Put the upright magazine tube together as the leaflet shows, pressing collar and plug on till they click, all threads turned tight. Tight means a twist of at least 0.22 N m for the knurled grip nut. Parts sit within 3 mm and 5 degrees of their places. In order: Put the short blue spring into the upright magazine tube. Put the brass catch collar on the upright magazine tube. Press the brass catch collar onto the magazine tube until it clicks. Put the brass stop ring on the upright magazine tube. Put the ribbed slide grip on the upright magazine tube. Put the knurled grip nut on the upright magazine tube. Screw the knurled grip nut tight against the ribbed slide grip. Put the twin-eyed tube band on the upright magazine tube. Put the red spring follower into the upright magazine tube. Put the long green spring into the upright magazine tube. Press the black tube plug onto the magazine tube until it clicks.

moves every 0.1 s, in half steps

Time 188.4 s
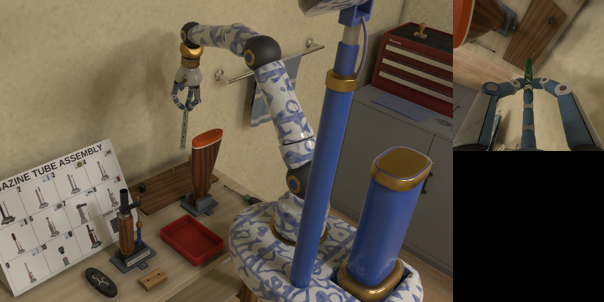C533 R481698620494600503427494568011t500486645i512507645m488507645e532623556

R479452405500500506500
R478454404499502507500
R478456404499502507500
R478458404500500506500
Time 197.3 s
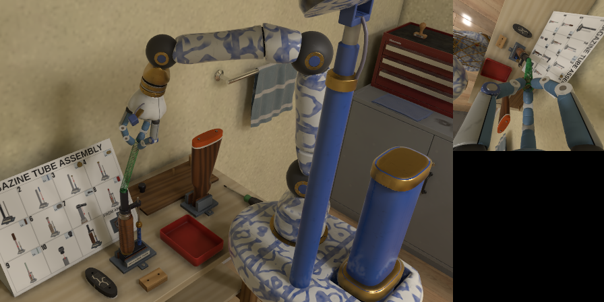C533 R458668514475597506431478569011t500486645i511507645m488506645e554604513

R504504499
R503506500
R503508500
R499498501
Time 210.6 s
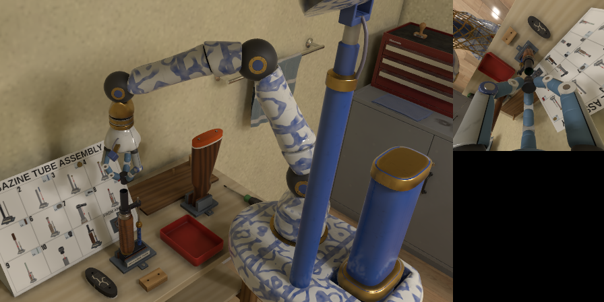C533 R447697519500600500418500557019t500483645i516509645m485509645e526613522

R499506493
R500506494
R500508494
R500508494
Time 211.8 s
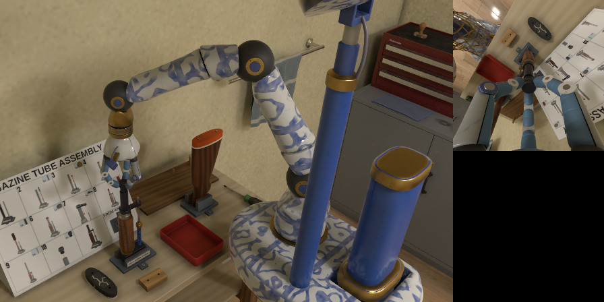C533 R447702517500600500418500557019t500483645i516509645m485509645e524614522

R500506500
R500508500i476485484m524485484
R501510501
R501506501t500521488i475485483
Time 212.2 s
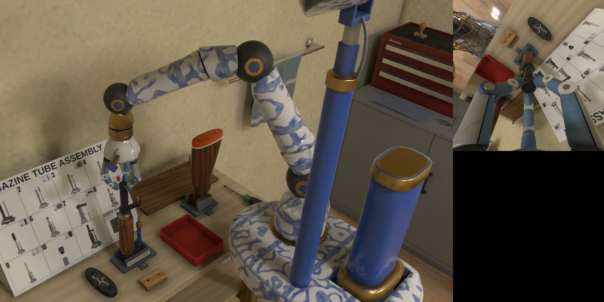C533 R447704517500600500418500557019t500483645i516509645m485509645e524615522

hold
hold
Rt500529481i466480471m533479472
R500500500t500532477i463478466m537477466
R500502500i462478465
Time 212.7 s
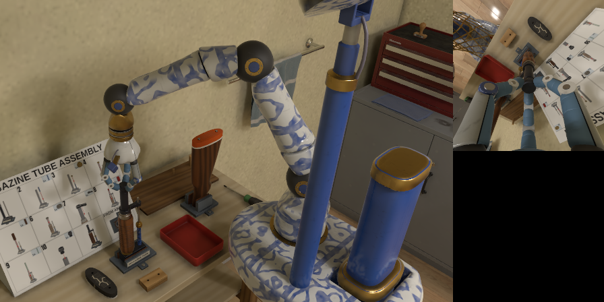C533 R447704517500600500418500557018t500483645i516509645m486509645e523615522

R500504500
R501506501m537477466
R501506501
R500506500
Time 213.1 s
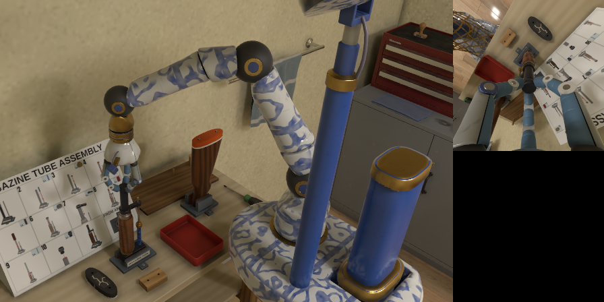C533 R447705517500600500418500557018t500484645i516509645m486509645e523615522

R500506500
R500506503
R500508503
R501510501
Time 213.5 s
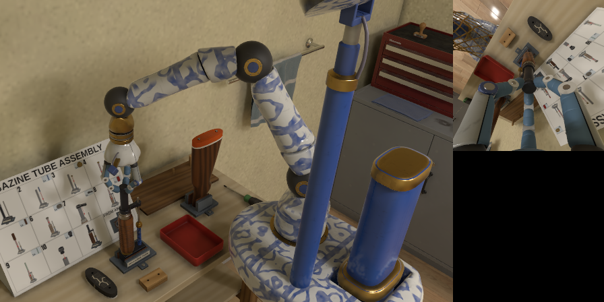C533 R447706517500600500418500557018t500484644i516509645m486509645e523615522

R501514501
R499516501
R499518501
R500520503t500531479m538477465
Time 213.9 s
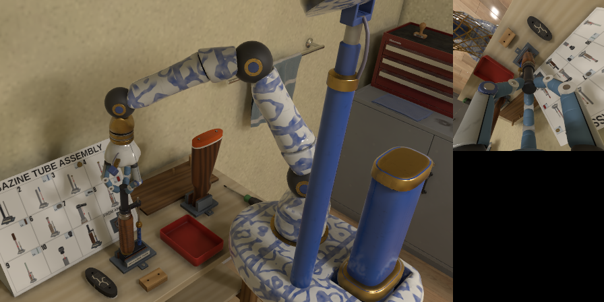C533 R447706517499600500418499557018t500484644i515509644m486509645e523615522

R500524503
R500524503
R500526503
R500530503
R500532503
R496502501500500500500
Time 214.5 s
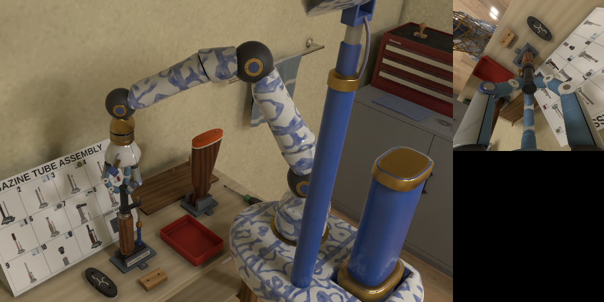C533 R447707517499600500418499557018t500484644i516510644m486509644e523615522

R499500501500500497500
R499504501
hold
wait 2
R501502501
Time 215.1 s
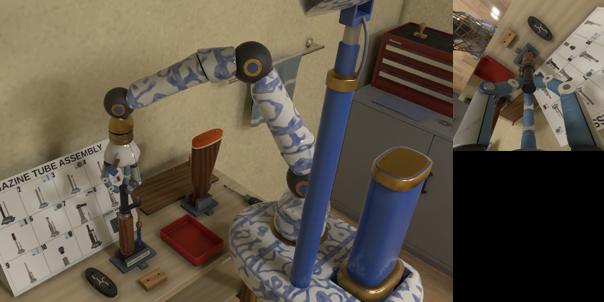C533 R447706517500600500418500557018t500484645i515509644m486509645e523615522

R501498501
hold
hold
hold
R500498503
R500496503
hold
hold
R501498501
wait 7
R501500501t500524486i471483479m529483478
Rt500507497i490494496m510494496
Rt500499500i500500501m500500501
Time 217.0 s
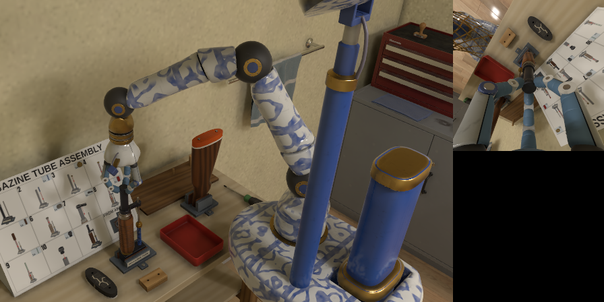C533 R447706517500600500418500557019t500483645i516510645m486509645e523615522

R500500500t500499500i501500500m499500500
Rt500499499i501501499m499501499
Rt500498499i501501499m499501499
Rt500493500i505503500m493504500
Rt500491501i507504500m491505500
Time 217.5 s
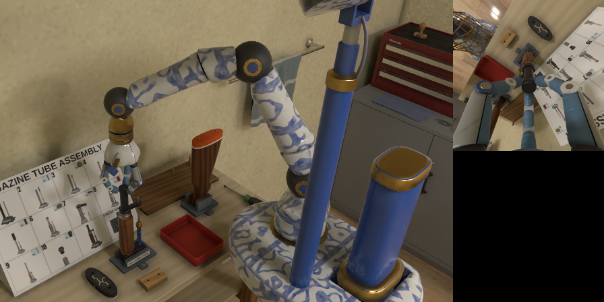C533 R447706517500600500418500557027t500479645i519511645m482511645e523615522

Rt500493502i506503501m492504501
Ri503502501m496502501
R501494501t500495501i504502501m496502501
R501474501t500495500i504502500m496502500
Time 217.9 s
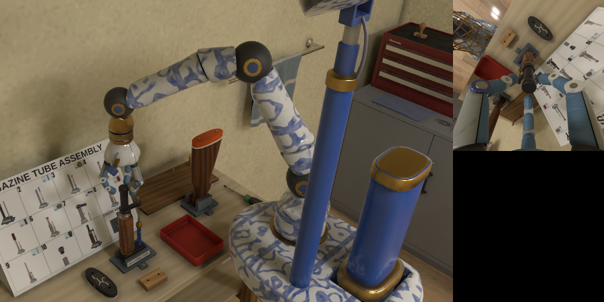C533 R447706517500600500418500557042t500471647i525515646m475515646e523615522

R496452504500500503500t500497500i503502500m497501500
R483438517501500513500t500493500i506504500m494503500
R470432532501500524500
R460426542501500533500
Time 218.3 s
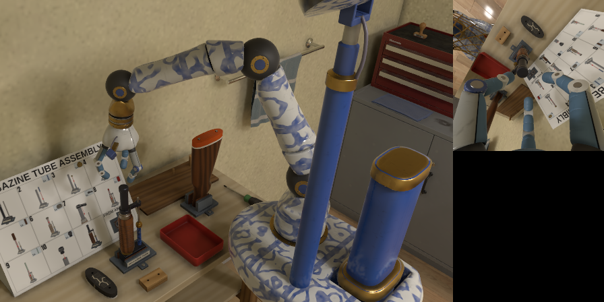C533 R443694521491600501418492557056t500463647i531518646m469518646e528612522

R456422546501500535500m498501500
R456418546503500537500
R462412541503500537500
R474404528503498537500
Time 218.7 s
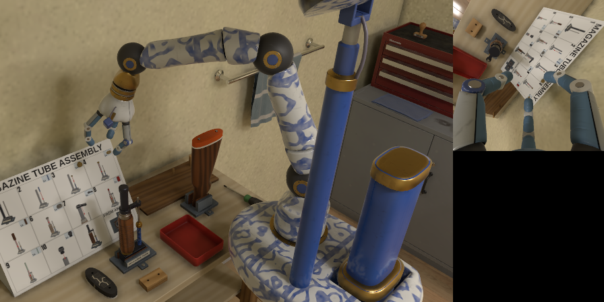C533 R435679529469595502422474556059t500462647i533519646m468519646e535609522

R491404511503498540500
R520418483503498540500
R545442458503498537500
R561488442503498537500
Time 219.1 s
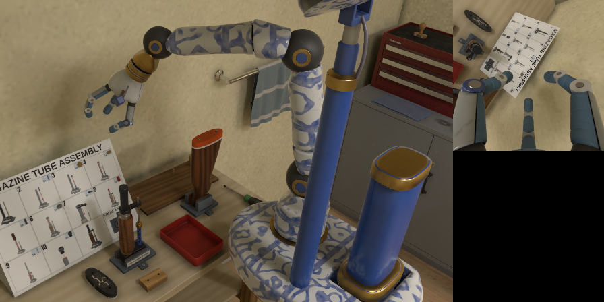C533 R436659528441581503433450554060t500462647i533519646m467519646e553604515

R563532441503500537500
R550564456503500534500
R534576472501498530500
R517568489501498524500
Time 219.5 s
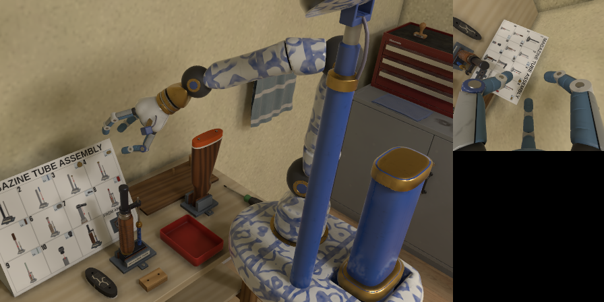C533 R446670518423564503447433553060t500462647i533519646m467519646e570603507

R509550497501500516500
R503528500501502507500
R501510501
hold
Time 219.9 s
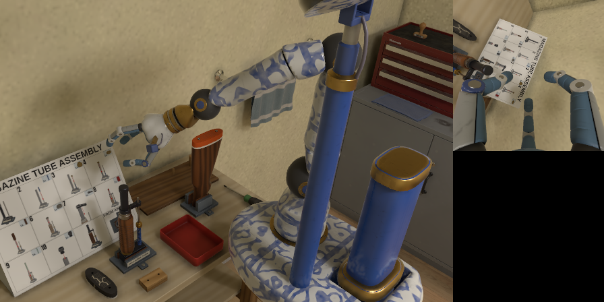C533 R447676517418557504453429553060t500462647i533519646m467519646e570603510

R500500500
hold
hold
hold
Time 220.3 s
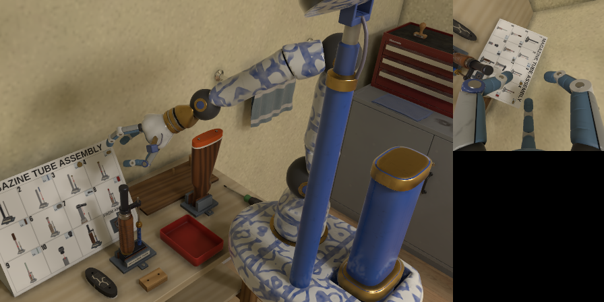C533 R447676517418558504453429553060t500462647i533519646m467519646e570603510

hold
hold
hold
hold
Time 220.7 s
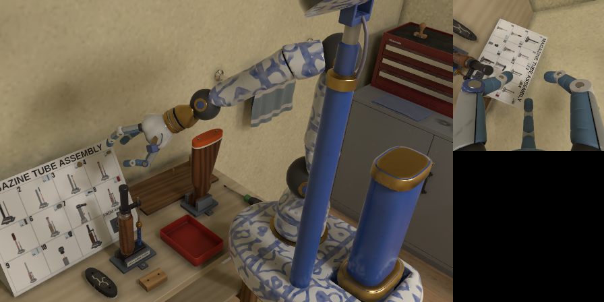C533 R447676517418558504453429553060t500462647i533519646m467519646e570603510

done
